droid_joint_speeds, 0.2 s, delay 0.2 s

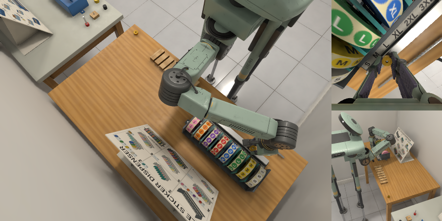R joints -4 113 -88 111 -68 83 161, 433 399 51, -1 0 -100, -72 -69 0, 23. Torso joints 584. Base. Camera 768 251 904, -22 -26 -94, -70 72 -3

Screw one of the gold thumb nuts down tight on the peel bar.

[-0.01, -0.10, 0.06, -0.01, -0.06, 0.10, -0.47, 0.73, 0.000, 0.000, 0.000, 0.00]
